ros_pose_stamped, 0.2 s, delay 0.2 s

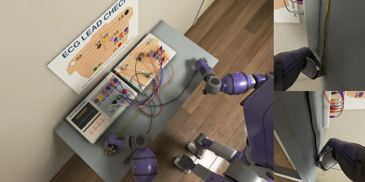R 427 -389 11, 7 -82 -57, 100 3 8, 0, tips 14 36 124, 16 58 125, 7 44 67, -10 41 59. L 515 359 11, 3 82 -57, -100 -2 -8, 0, tips 13 -35 124, 16 -56 126, 7 -44 68, -10 -40 59. Base. Camera 401 243 1054, 20 -21 -96, -75 -66 -1
right_pose: {position: {x: 0.4267, y: -0.3889, z: 0.0107}, orientation: {x: 0.630, y: 0.623, z: -0.298, w: 0.356}}
right_gripper: {position: 0.0001}
right_thumb: {thumb_x: 0.0136, thumb_y: 0.0359, thumb_z: 0.1237}
right_index: {index_x: 0.0162, index_y: 0.0580, index_z: 0.1250}
right_middle: {middle_x: 0.0067, middle_y: 0.0440, middle_z: 0.0675}
right_ring: {ring_x: -0.0098, ring_y: 0.0405, ring_z: 0.0594}
left_pose: {position: {x: 0.5150, y: 0.3593, z: 0.0107}, orientation: {x: -0.647, y: 0.605, z: 0.305, w: 0.348}}
left_gripper: {position: 0.0005}
left_thumb: {thumb_x: 0.0130, thumb_y: -0.0347, thumb_z: 0.1244}
left_index: {index_x: 0.0159, index_y: -0.0565, index_z: 0.1257}
left_middle: {middle_x: 0.0067, middle_y: -0.0439, middle_z: 0.0676}
left_ring: {ring_x: -0.0099, ring_y: -0.0404, ring_z: 0.0594}
base: {forward: 0.0000, left: 0.0000, turn_left: 0.000}

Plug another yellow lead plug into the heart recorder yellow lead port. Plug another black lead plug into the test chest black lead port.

right_pose: {position: {x: 0.4266, y: -0.3887, z: 0.0131}, orientation: {x: 0.630, y: 0.623, z: -0.298, w: 0.354}}
right_gripper: {position: 0.0002}
right_thumb: {thumb_x: 0.0166, thumb_y: 0.0494, thumb_z: 0.1187}
right_index: {index_x: 0.0180, index_y: 0.0434, index_z: 0.1191}
right_middle: {middle_x: 0.0067, middle_y: 0.0446, middle_z: 0.0634}
right_ring: {ring_x: -0.0098, ring_y: 0.0415, ring_z: 0.0569}
left_pose: {position: {x: 0.5149, y: 0.3592, z: 0.0128}, orientation: {x: -0.647, y: 0.606, z: 0.305, w: 0.347}}
left_gripper: {position: 0.0000}
left_thumb: {thumb_x: 0.0170, thumb_y: -0.0522, thumb_z: 0.1184}
left_index: {index_x: 0.0189, index_y: -0.0390, index_z: 0.1192}
left_middle: {middle_x: 0.0067, middle_y: -0.0440, middle_z: 0.0636}
left_ring: {ring_x: -0.0099, ring_y: -0.0418, ring_z: 0.0562}
base: {forward: 0.0000, left: 0.0001, turn_left: 0.000}
